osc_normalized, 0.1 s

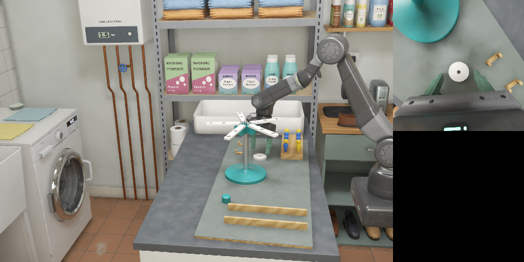R 549 -207 54, 9 11 -99, 77 -64 0, 74. Base. Camera 544 1570 819, 15 -92 -36, -99 -14 -4

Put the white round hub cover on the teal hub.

[0.002, -0.001, -0.024, 0.000, 0.000, 0.000, -0.34, 0.000, 0.000, 0.000]
